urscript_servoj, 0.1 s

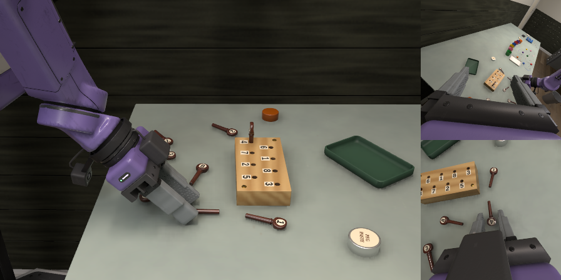R joints 140 12 26 138 19 50 -52, 451 -117 798, 66 11 -74, 16 -99 0, 32. L joints 161 -17 -32 115 122 -102 103, 521 217 1072, 50 -75 -44, -76 -62 18, 94. Torso joints 632. Camera 585 -621 1202, -17 85 -50, 98 18 -1
servoj([2.4409, 0.2046, 0.4583, 2.4096, 0.3348, 0.8783, -0.9119]) # right
rq_move(169) # right
servoj([2.8171, -0.2964, -0.5653, 2.0057, 2.1326, -1.7733, 1.7993]) # left
rq_move(0) # left
set_torso([0.632])

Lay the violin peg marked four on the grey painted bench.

servoj([2.4939, 0.2051, 0.4745, 2.4180, 0.4046, 0.8433, -0.9330]) # right
servoj([2.8195, -0.2967, -0.5657, 2.0075, 2.1321, -1.7741, 1.7993]) # left
